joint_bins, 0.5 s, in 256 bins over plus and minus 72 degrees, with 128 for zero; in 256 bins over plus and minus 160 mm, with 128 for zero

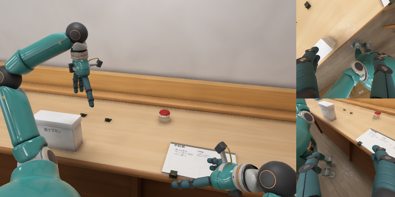R joints 89 68 -8 102 128 -91 66, 447 -137 205, -7 82 -56, 100 6 -4, 126, tips 0 -75 146, 12 74 147, -12 74 147. L joints 53 146 12 93 -29 116 -62, 292 326 301, 1 0 -100, 0 -100 0, 126, tips 0 75 145, 12 -74 147, -12 -74 147. Torso joints 357. Camera 59 -474 671, 50 76 -43, 84 -54 2

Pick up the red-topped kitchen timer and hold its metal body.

122 122 127 123 125 125 127 255 128 128 128 128 128 128 128 128 128 109 124 139 123 125 129 129 255 128 128 128 128 128 128 128 128 128 165
